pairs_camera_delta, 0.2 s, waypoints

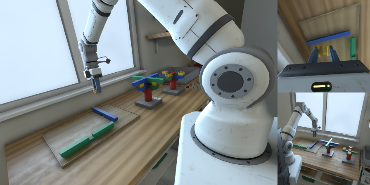R -226 -14 710, 10 93 35, 61 22 -77, 33. Base. Camera 371, -11 -93 -35

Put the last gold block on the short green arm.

position x=+44 y=-29 z=+20 rotation rx=+0.0 ry=-0.6 rz=-0.2 grip=-32 | base forward=+0 left=+0 turn_left=+0.0
